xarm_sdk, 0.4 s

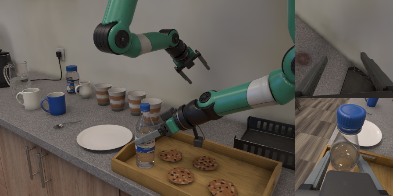R -84 117 108, -29 77 -57, 94 35 0, 58. L 293 198 233, 77 -2 -64, 54 -53 66, 80. Base. Camera -557 -403 472, 65 69 -32, 73 -68 0
right.set_servo_cartesian([-83.9, 117.3, 107.6, 179.7, -55.3, 110.8])
right.set_gripper_position(613)
left.set_servo_cartesian([292.8, 197.6, 233.4, 134.2, -23.3, 67.7])
left.set_gripper_position(850)
base.move(0.0, 0.0, 0.0)

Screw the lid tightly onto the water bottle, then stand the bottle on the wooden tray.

right.set_servo_cartesian([-83.9, 117.3, 106.6, 179.7, -55.3, 110.8])
right.set_gripper_position(847)
base.move(0.0, -0.1, 0.0)
